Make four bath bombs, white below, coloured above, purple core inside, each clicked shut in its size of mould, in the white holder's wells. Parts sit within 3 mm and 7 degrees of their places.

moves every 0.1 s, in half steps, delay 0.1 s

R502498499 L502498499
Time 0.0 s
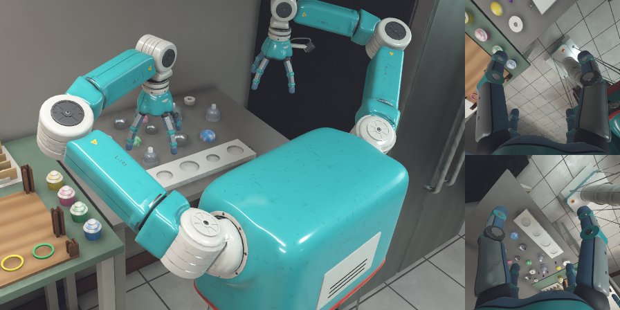C535 R546672594499600501429500430126t500427623i572500623m500572623r428500623e617633584 L472681521500600500571499570126t500573623i573500623m500427623r427500623e439639457

B502500505
B509500516
B517501533
R494498502 L494498499 B524502549
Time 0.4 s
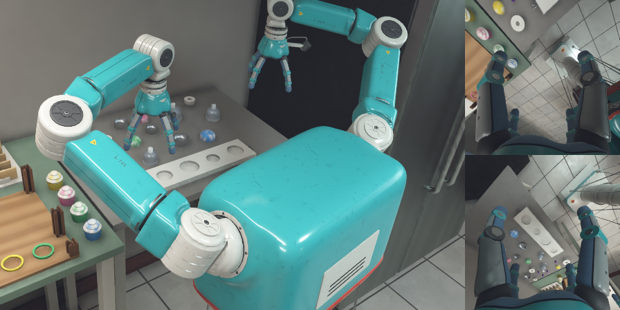C535 R542672595499600501430500428126t500427623i572500623m500572623r428500623e614633586 L470681520500600501570499572126t500573623i573500623m500427623r427500623e438639457

R491498501 B529502560
R496498498 B533504563
B535506561
B534508553
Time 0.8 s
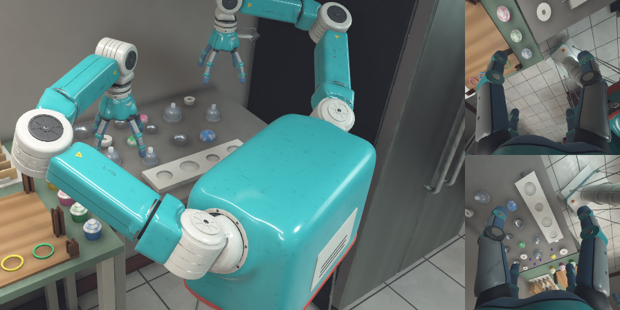C535 R504672599499600500447500415126t500427623i572500623m500572623r428500623e580633603 L450681511500600501553499585126t500573623i573500623m500427623r427500623e432639443

B531509540
B526511527
B520513513
R507496500 L506496501 B513514498
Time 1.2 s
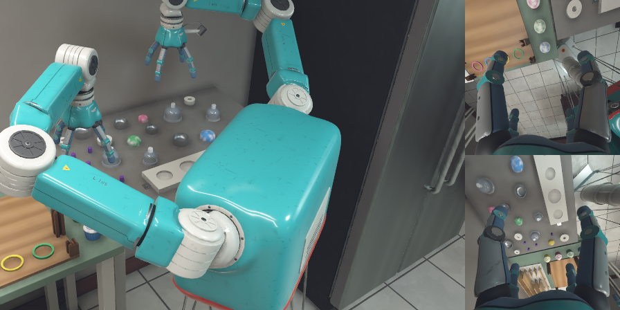C535 R472672597500600500463500407126t500427623i572500623m500572623r428500623e543633616 L433681501500600501537499593126t500573623i573500623m500427623r427500623e429639430

L507496500
hold
hold
hold
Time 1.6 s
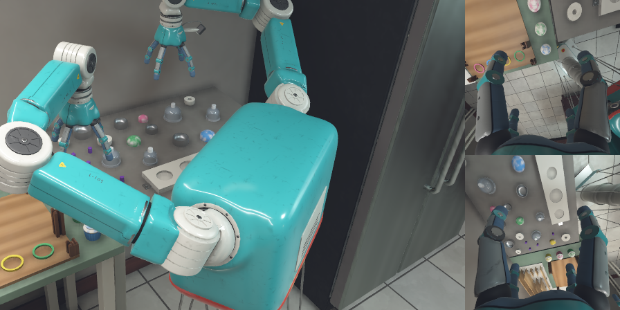C535 R473672599499600500461500408126t500427623i572500623m500572623r428500623e542633617 L433681503500600501539499592126t500573623i573500623m500427623r427500623e426639431

hold
hold
hold
hold
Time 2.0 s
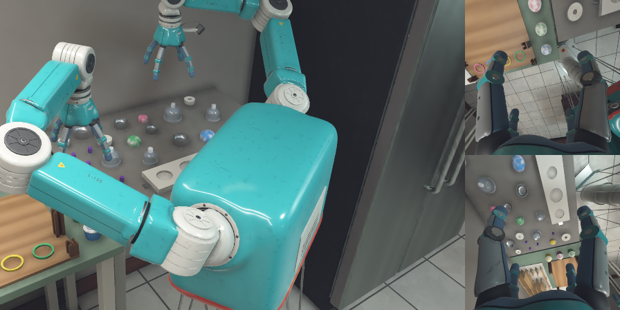C535 R473672599499600500461500408126t500427623i572500623m500572623r428500623e541633617 L433681503500600501539499592126t500573623i573500623m500427623r427500623e426639431

hold
hold
B500500500
R502496499e499504498 L502496499e501504502
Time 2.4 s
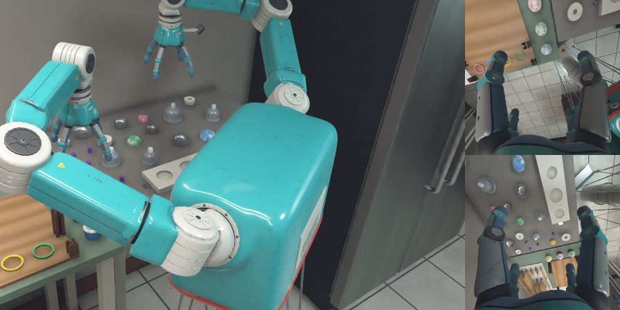C535 R473672599499600500461500408126t500427623i572500623m500572623r428500623e541633617 L433681503500600501539499592126t500573623i573500623m500427623r427500623e426639431

R503494498e498510497 Le503508501
Re496516498 L502496499e504512502
Re496520498 L498496501e504514502
Re495524496 Le505518504
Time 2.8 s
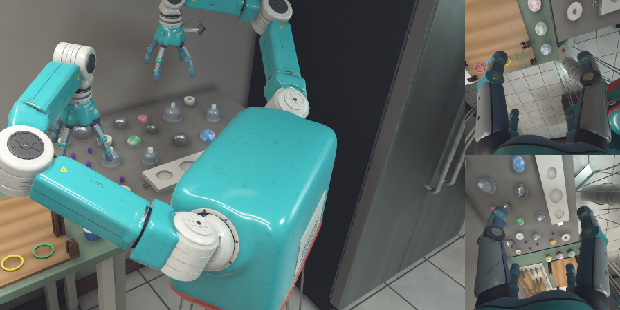C535 R473672599499600500461500408126t500427623i572500623m500572623r428500623e541635616 L433681503500600501539499592126t500573623i573500623m500427623r427500623e427641432

Re494528494 Le505520504
Re494530494 Le506522506
Re491528494 L502496499e506522506
Re491528494 Le506522506
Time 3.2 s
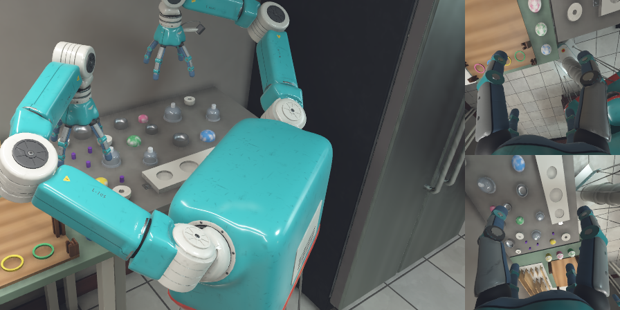C535 R473672599499600500461500408126t500427623i572500623m500572623r428500623e540641615 L432681503500600501539499592126t500573623i573500623m500427623r427500623e428645433

Re491526494 Le506520506
Re491524494 Le504520507
Re492520496 L502498499e503516505
R500498500e493516497 Le502512503
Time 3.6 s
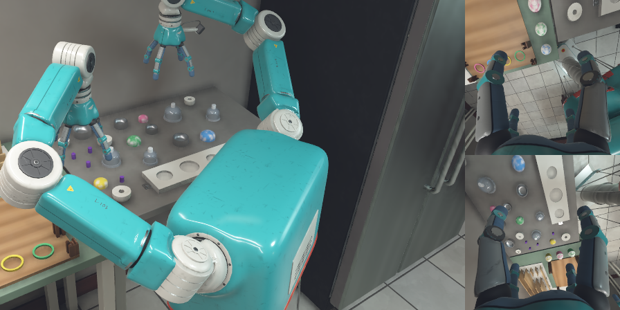C535 R473672599499600500461500408126t500427623i572500623m500572623r428500623e538647614 L433681503500600501539499592126t500573623i573500623m500427623r427500623e429649434

Re496510498
R502500499
hold
hold
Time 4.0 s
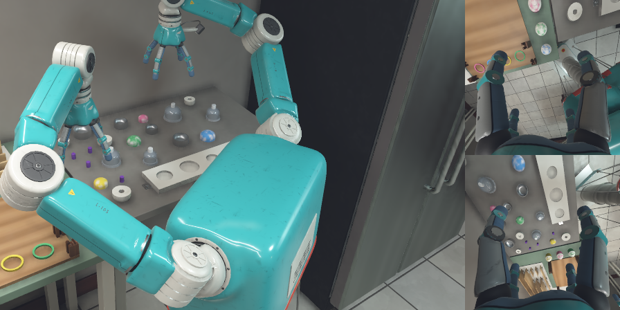C535 R473672599499600500461500408126t500427623i572500623m500572623r428500623e537649613 L432681503500600501539499592126t500573623i573500623m500427623r427500623e430651434

hold
R501508504t500504500i496500500m500496500r504500500
R497520514500498500500t500512500i488500500m500488500r512500500
R492540527500494500500
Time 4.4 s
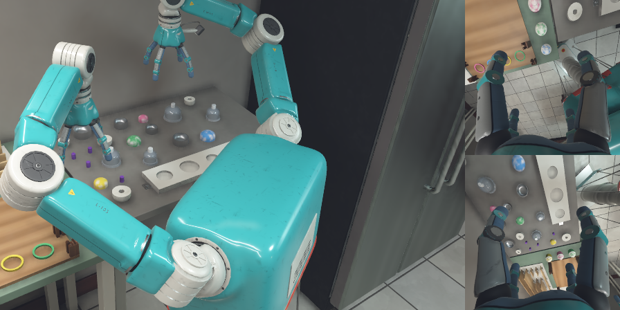C535 R473673600499600500461500408126t500430623i570500624m500570624r430500624e537649614 L433681503500600501539499592126t500573623i573500623m500427623r427500623e430651434

R488558537500492500500t500510499i490500499m500490499r510500499
R485574546500492500500t500507499i490500499m500490499r510500499
R481584551500490500500t500506500i489500500m500489500r511500500
R479590555500490500500t500505500i488500500m500488500r512500500
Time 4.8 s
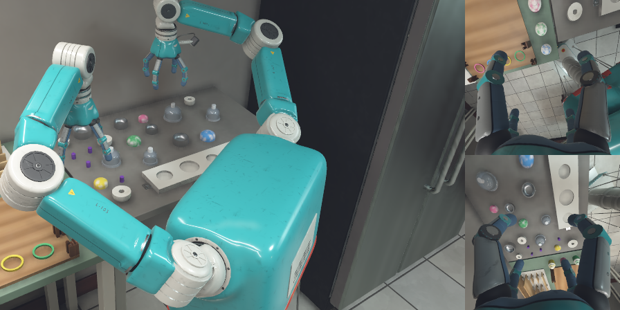C535 R469687608500600500467500406099t500443623i556500623m500556623r444500623e538654617 L433681503500600501539499592126t500573623i573500623m500427623r427500623e430651434

R480590557501490502500t500505500i487500500m500487500r513500500
R482588555501490502500t500507500i495500500m500495500r505500500
R481588554501488502500t500508500i495500500m500495500r505500500e489528509
R479588555500488500500t500509500i497500500m500497500r503500500
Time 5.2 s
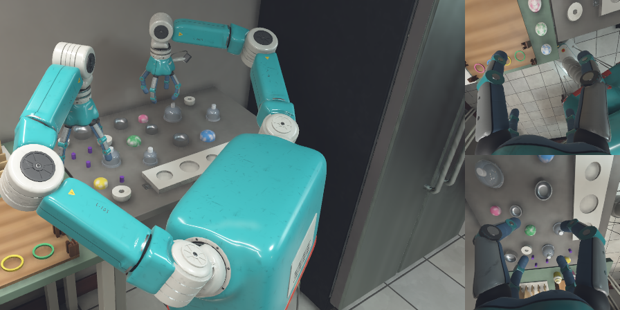C535 R464707621500600500474500403081t500450623i544500623m500544623r456500623e536662620 L433681503500600501539499592126t500573623i573500623m500427623r427500623e430651434

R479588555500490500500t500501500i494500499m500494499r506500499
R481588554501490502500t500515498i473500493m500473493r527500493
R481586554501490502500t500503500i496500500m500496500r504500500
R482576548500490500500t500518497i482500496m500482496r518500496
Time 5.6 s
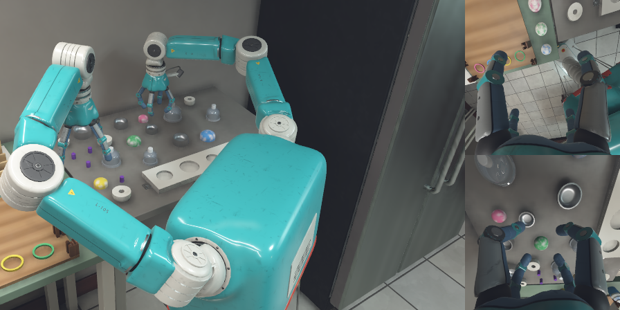C535 R460725631500600500481500402066t500457623i536500622m500536622r464500622e532670622 L432681503500600501539499592126t500573623i573500623m500427623r427500623e430651434

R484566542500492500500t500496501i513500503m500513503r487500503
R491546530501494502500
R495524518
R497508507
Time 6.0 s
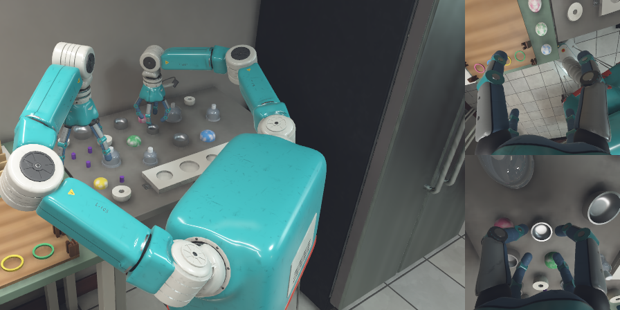C535 R456740641500600500488500401063t500460623i537500623m500537623r463500623e526677622 L432681503500600501539499592126t500573623i573500623m500427623r427500623e430651434

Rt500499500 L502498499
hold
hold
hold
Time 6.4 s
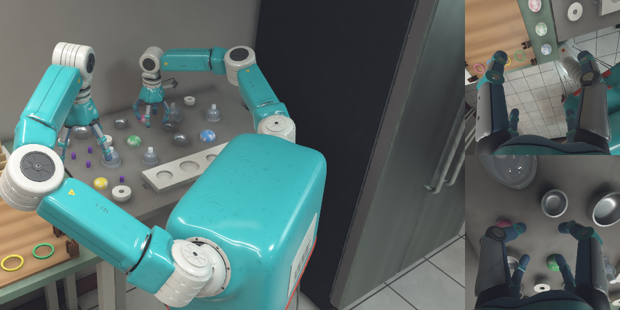C535 R456741642499600500488500401069t500459623i541500623m500541623r459500623e525678622 L432681503500600501539499592126t500573623i573500623m500427623r427500623e430651434

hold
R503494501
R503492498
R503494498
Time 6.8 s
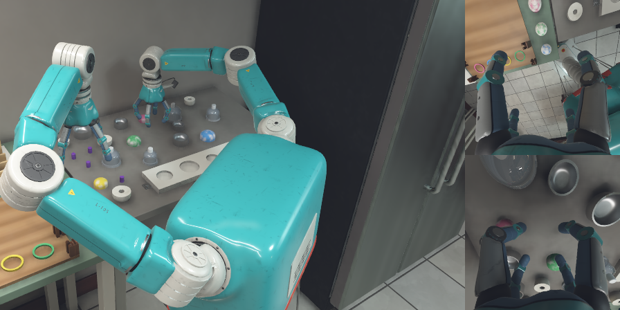C535 R456741642499600500488500401069t500459623i541500623m500541623r459500623e525678622 L432681503500600501539499592126t500573623i573500623m500427623r427500623e430651434

hold
hold
R509496503500502500500
R519492507500506500500
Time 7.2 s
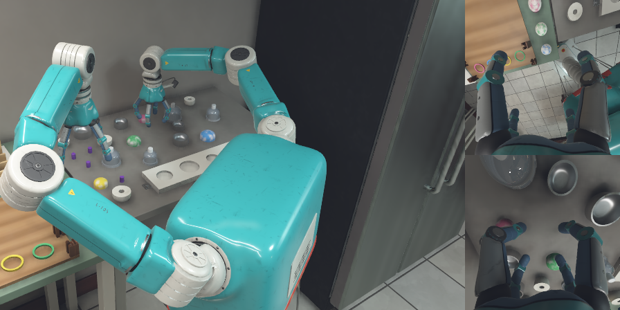C535 R456741642499600500488500401069t500459623i541500623m500541623r459500623e525678622 L432681503500600501539499592126t500573623i573500623m500427623r427500623e430651434

R535482513500512500500
R550472517500516500500
R567470525500520500500
R575476529500524500500
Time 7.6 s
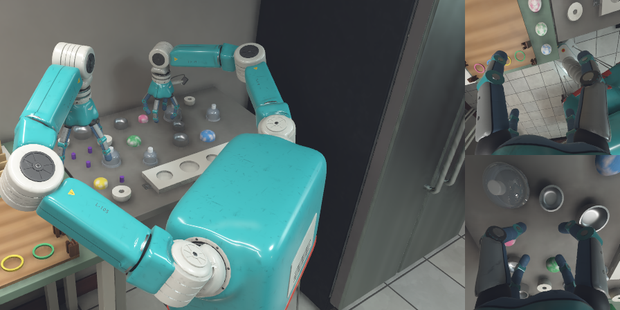C535 R464737645499600500478500402069t500459623i541500623m500541623r459500623e532676623 L432681503500600501539499592126t500573623i573500623m500427623r427500623e430651434

R565502526500522500500
R548526518500516500500
R529530512499510498500
R515520504
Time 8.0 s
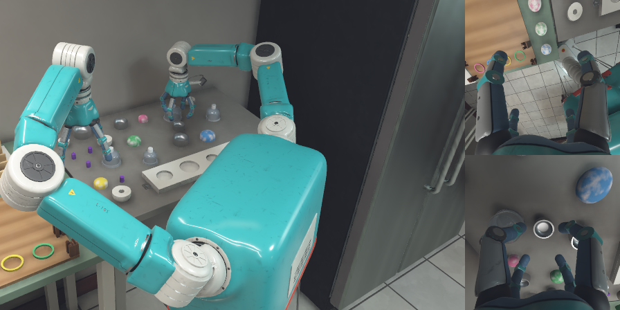C535 R477739650499600500464500407069t500459623i541500623m500541623r459500623e544675625 L432681503500600501539499592126t500573623i573500623m500427623r427500623e430651434

R508508502500502500500
hold
R502498499
hold
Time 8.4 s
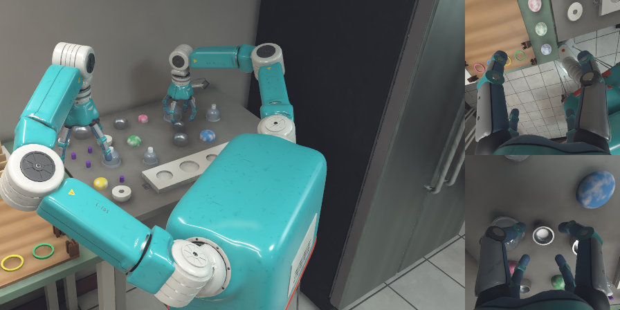C535 R478741651500600500463500407069t500459623i541500623m500541623r459500623e545675625 L432681503500600501539499592126t500573623i573500623m500427623r427500623e430651434

hold
hold
R501518497t500505500i495500500m500495500r505500500
R501540497e493506500
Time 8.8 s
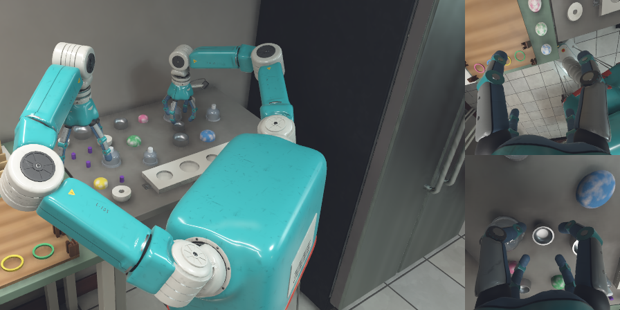C535 R478741650500600500463500407069t500459623i541500623m500541623r459500623e545675625 L432681503500600501539499592126t500573623i573500623m500427623r427500623e430651434

R502538496t500505500i495500500m500495500r505500500
R502520499t500505500i495500500m500495500r505500500
R502508499t500505500i495500500m500495500r505500500
Rt500505500i495500500m500495500r505500500
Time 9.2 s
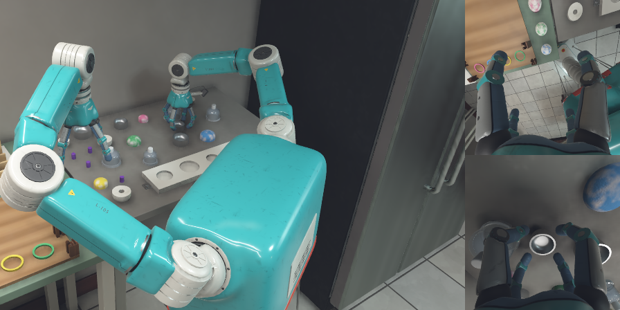C535 R478749650500600500463500407056t500465623i535500623m500535623r465500623e544677625 L432681503500600501539499592126t500573623i573500623m500427623r427500623e430651434

Rt500505500i495500500m500495500r505500500
Rt500505500i495500500m500495500r505500500
Rt500505500i495500500m500495500r505500500
Rt500505500i495500500m500495500r505500500
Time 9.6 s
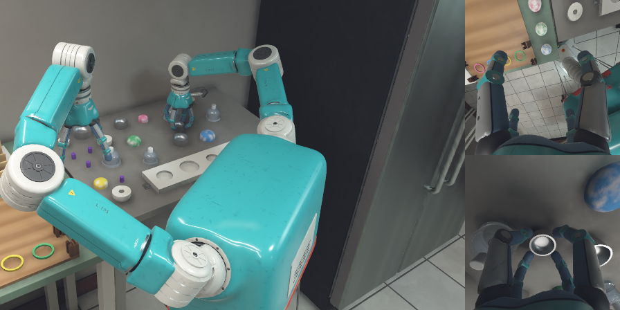C535 R478749650500600500463500407045t500471623i529500623m500529623r471500623e544677625 L432681503500600501539499592126t500573623i573500623m500427623r427500623e430651434

Rt500505500i495500500m500495500r505500500
Rt500503500i495500500m500497500r506500500
Rt500503499i496500499m500496499r504500499
R502496499t500507497i490500496m500489496r510500496
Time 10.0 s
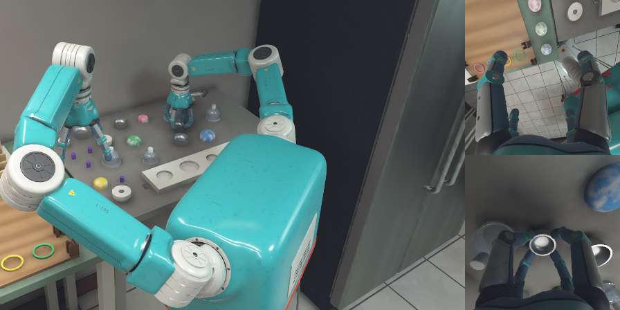C535 R478749650500600500463500407039t500474624i526500624m500527624r474500624e544677625 L432681503500600501539499592126t500573623i573500623m500427623r427500623e430651434

R502488499t500511495i484500493m500483493r516500493
R503476498t500512495i483500492m500481492r518500492
R512462482500498500500
R524454465500496500500m500483493r517500493
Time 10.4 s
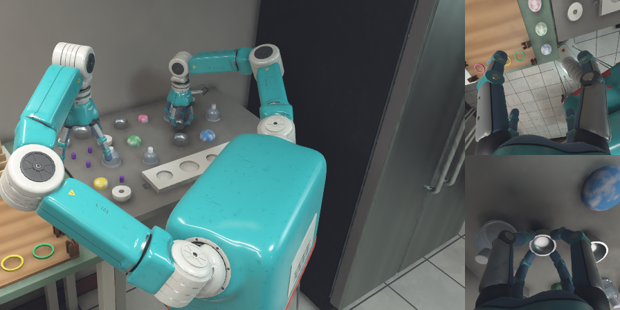C535 R478746649500600500463500407036t500476623i525500623m500526623r475500623e544676625 L432681503500600501539499592126t500573623i573500623m500427623r427500623e430651434

R537452447500492500500i484500493
R547454433500488500500
R553460424500488500500
R556468422500488500500
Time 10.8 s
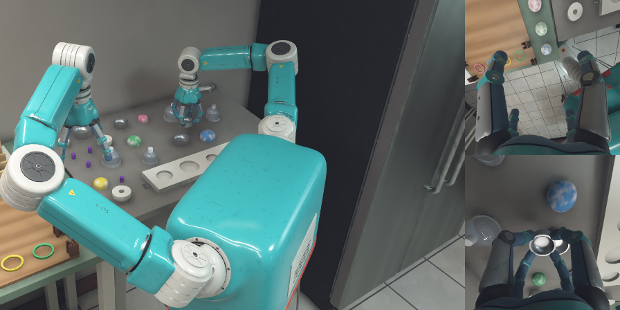C535 R487737637500600501470500405036t500476623i525500623m500526623r475500623e555672624 L432681503500600501539499592126t500573623i573500623m500427623r427500623e430651434

R557474419498488501500
R555478417497486499500
R557486416499486498500
R557494419499486498500
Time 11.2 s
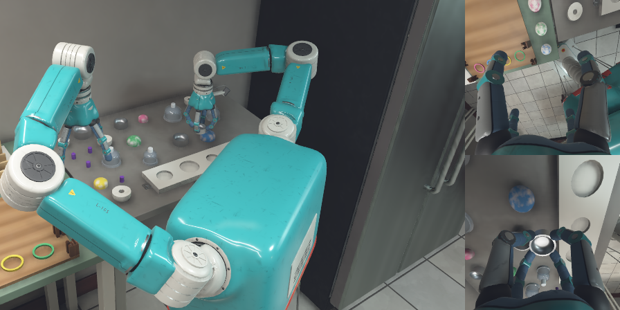C535 R499732620499600501479500402036t500476623i525500623m500526623r475500623e569669621 L432681503500600501539499592126t500573623i573500623m500427623r427500623e430651434

R549502429497488499500
R541508442498492501500
R527510461500494500500
R516508477
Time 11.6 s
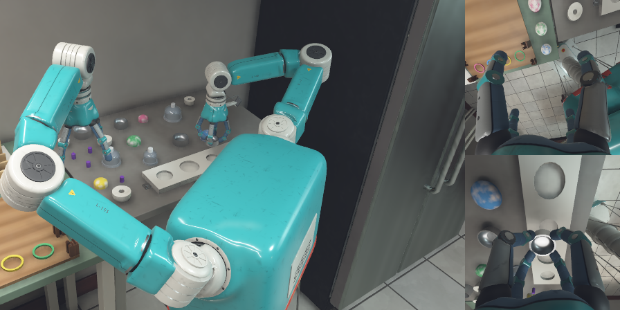C535 R508734605499600501487500401036t500476623i525500623m500526623r475500623e579669618 L433681503500600501539499592126t500573623i573500623m500427623r427500623e430651434

R506504491
R503500498
hold
hold
hold
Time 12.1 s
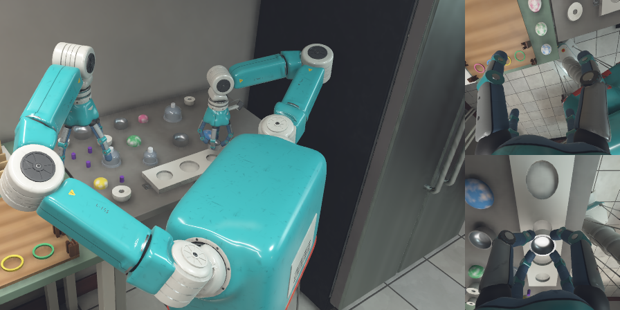C535 R510735604500600501488501401036t500476623i525500623m500526623r475500623e580669617 L433681503500600501539499592126t500573623i573500623m500427623r427500623e430651434

hold
R500498500
hold
hold
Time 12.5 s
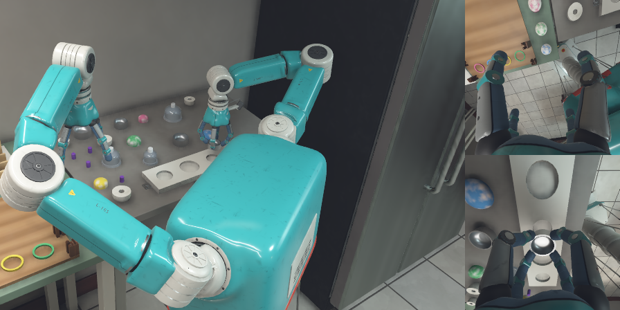C535 R509735604500600501488500401036t500476623i525500623m500526623r475500623e580669617 L432681503500600501539499592126t500573623i573500623m500427623r427500623e430651434

R503522501
R503544501
R503546501
R502534499
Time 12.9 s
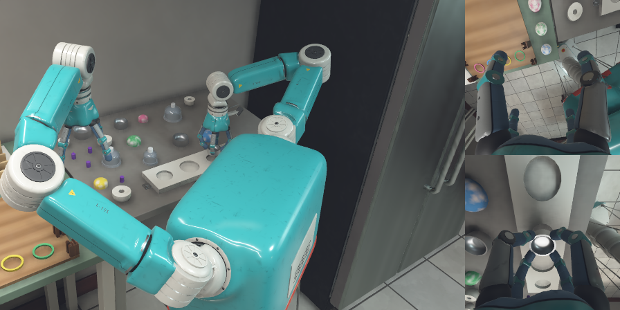C535 R510741604500600501488500401036t500476623i525500623m500526623r475500623e579670618 L432681503500600501539499592126t500573623i573500623m500427623r427500623e430651434

R502524499
R502518499
R502510499
R502506499
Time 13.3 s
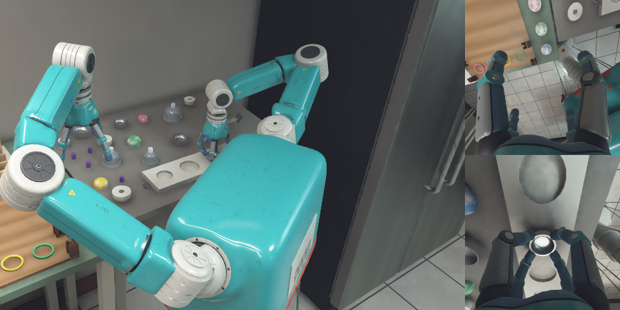C535 R510747604500600501488501401036t500476623i525500623m500526623r475500623e577670619 L432681503500600501539499592126t500573623i573500623m500427623r427500623e430651434

hold
hold
hold
R500498500t500506498i492500497m500491497r509500497
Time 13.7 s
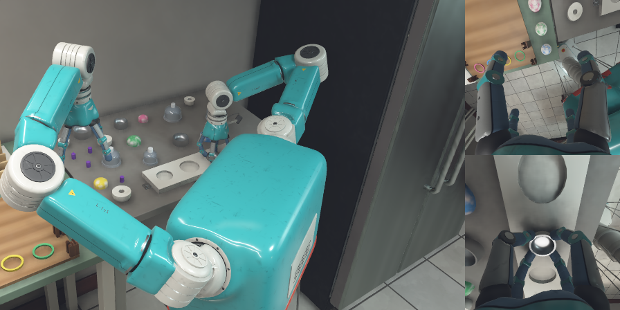C535 R510747604499600501488501401036t500476623i525500623m500525623r475500623e576670619 L432681503500600501539499592126t500573623i573500623m500427623r427500623e430651434

Rt500499500i499500500m500499500r501500500
R500496500t500498500i501500500m500501500r498500500
R502494499t500497500i502500500m500503500r497500500
R502486499t500497500i503500500m500504500r496500500
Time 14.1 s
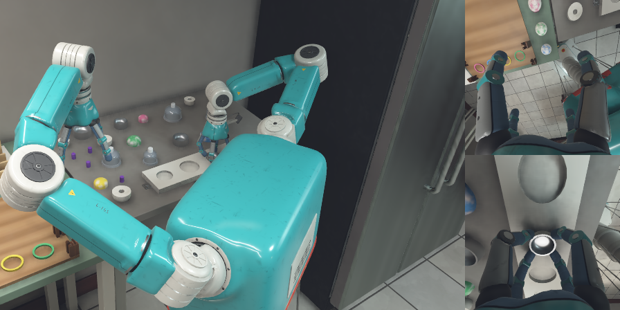C535 R509747604500600501488501401040t500473623i527500623m500527623r473500623e576670619 L432681503500600501539499592126t500573623i573500623m500427623r427500623e430651434

R499476503t500493500i508500500m500508500r493500500
R486468514t500485500i516500500m500515500r485500500
R467466529t500485500i515500500m500514500r485500500
R446478545i511500500
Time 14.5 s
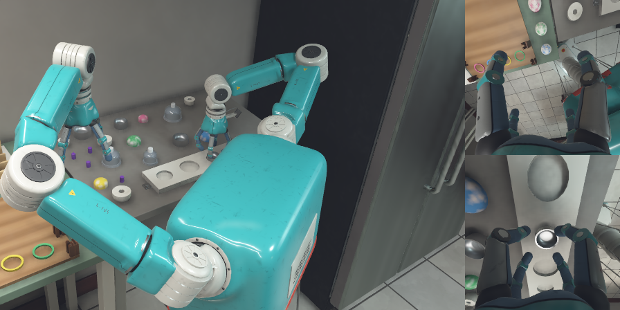C535 R507742606499600501487500401061t500463623i536500623m500537624r464500624e577670619 L433681503500600501539499592126t500573623i573500623m500427623r427500623e430651434

R431492558
R425502564e431504519
R430508564e432498514
R437508557501498502500e437504511
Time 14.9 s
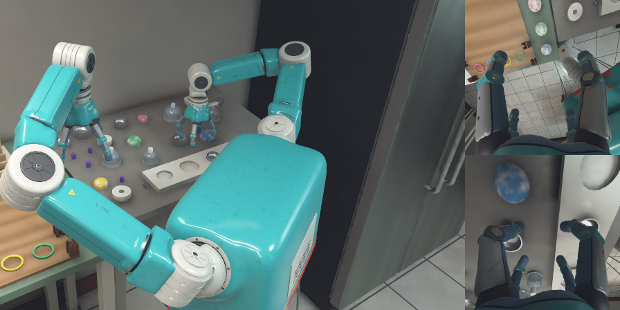C535 R492741619500600500488500401075t500456623i544500623m500544623r456500623e565671623 L432681503500600501539499592126t500573623i573500623m500427623r427500623e430651434

R449508546e448510508
R465508531
R479504519
hold
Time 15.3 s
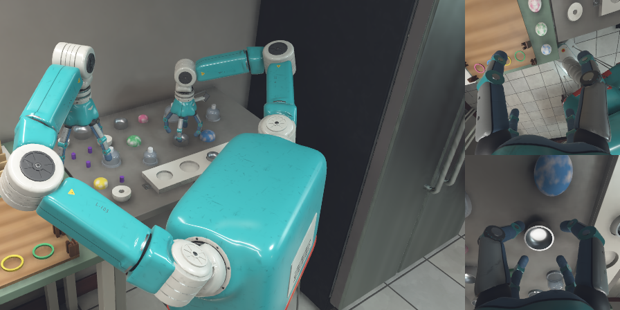C535 R482743628499600500488500401075t500456623i544500623m500544623r455500623e553672624 L432681503500600501539499592126t500573623i573500623m500427623r427500623e430651434

hold
R502496499
hold
hold
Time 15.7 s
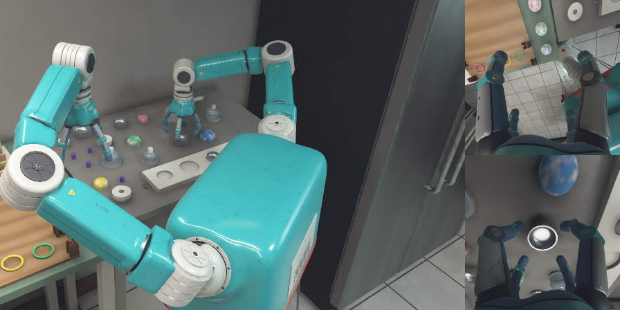C535 R482743628499600500488500401075t500456623i544500623m500544623r455500623e552672625 L432681503500600501539499592126t500573623i573500623m500427623r427500623e430651434

hold
R503512501t500505500i495500500m500495500r505500500
R503524501502502499500
R502524499t500505500i495500500m500495500r505500500
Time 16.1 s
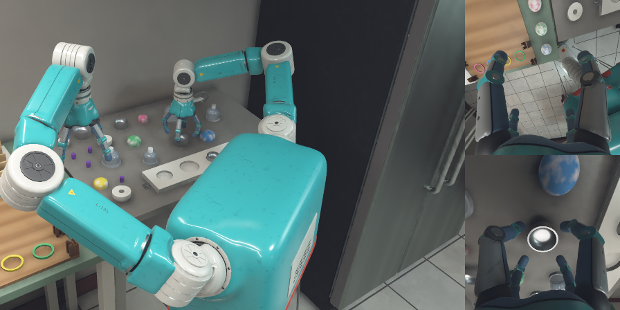C535 R482745628499600500488500401071t500458623i542500623m500542623r457500623e552673625 L432681503500600501539499592126t500573623i573500623m500427623r427500623e430651434

R500516500t500505500i495500500m500495500r505500500
R502508499t500505500i495500500m500495500r505500500
Rt500505500i495500500m500495500r505500500
Rt500505500i495500500m500495500r506500500
